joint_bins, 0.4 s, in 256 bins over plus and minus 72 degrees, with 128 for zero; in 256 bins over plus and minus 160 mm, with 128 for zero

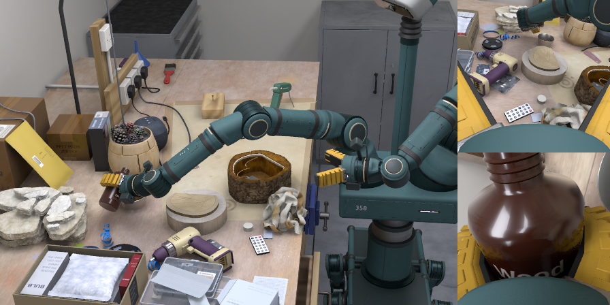R joints 45 48 -24 59 -81 46 -5, 328 -895 1005, -37 -85 -37, -33 49 -81, 58. L joints -26 40 7 97 83 56 53, 471 -250 1202, -18 -98 -9, -98 18 0, 87. Torso joints 98. Camera 1993 -215 2120, -85 -16 -50, -16 99 -4

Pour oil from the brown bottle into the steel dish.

128 126 127 136 115 117 167 141 128 128 128 128 128 128 128 254 128
